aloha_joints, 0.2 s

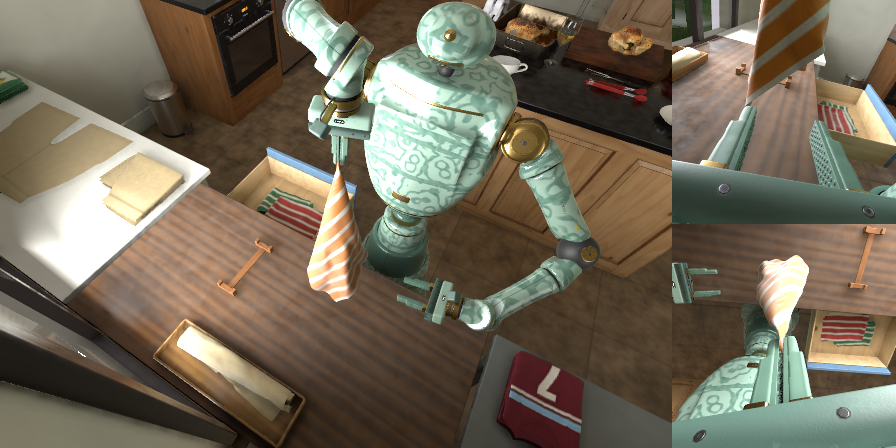R joints 143 11 -113 70 -83 123 -11, 429 -61 1428, 0 0 -100, 35 -94 0, 2. L joints 31 55 -60 92 -42 55 -126, 400 150 1008, 13 -98 -17, -99 -13 -2, 51. Torso joints 455. Base. Camera 872 202 1920, -50 -30 -81, -54 84 2
[0.537, 0.956, -1.046, 1.605, -0.737, 0.968, -2.204, 0.46, 2.500, 0.186, -1.968, 1.215, -1.452, 2.150, -0.187, 0.02, 0.455, 0.000, 0.000, 0.000]

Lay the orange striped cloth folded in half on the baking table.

[0.385, 0.913, -0.981, 1.710, -0.646, 0.704, -2.203, 0.49, 2.500, 0.187, -1.968, 1.215, -1.452, 2.149, -0.186, 0.02, 0.455, 0.000, 0.000, 0.000]
